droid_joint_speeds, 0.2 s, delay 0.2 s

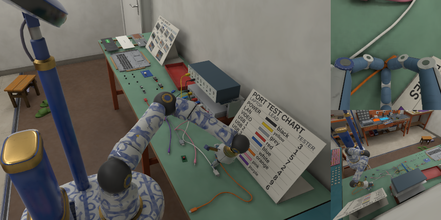R joints -44 71 -68 100 95 92 -82, 542 140 806, 1 55 -84, 87 41 28, 9, tips 0 -13 133, 11 6 133, -11 7 133. Torso joints 480. Base. Camera 28 -630 1722, 27 78 -57, 94 -34 -3

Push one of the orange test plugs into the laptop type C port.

[0.00, 0.00, 0.00, 0.00, 0.00, 0.00, 0.00, 1.00, 0.000, 0.009, -0.007, -0.008, -0.008, -0.007, 0.009, -0.006, -0.008, 0.000, 0.000, 0.000, 0.00]
